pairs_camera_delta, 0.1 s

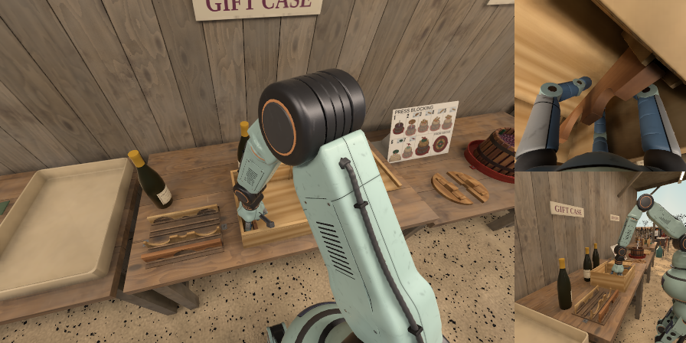R -22 187 780, 0 56 83, -96 24 -17, 30, tips 0 -23 147, 20 12 147, -20 11 146. Base. Camera 1563, 0 -66 -75

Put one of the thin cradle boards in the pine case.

position x=+0 y=-1 z=-2 grip=+1 thumb thumb_x=+0 thumb_y=+0 thumb_z=+0 index index_x=+1 index_y=+0 index_z=+0 middle middle_x=-1 middle_y=+1 middle_z=+1
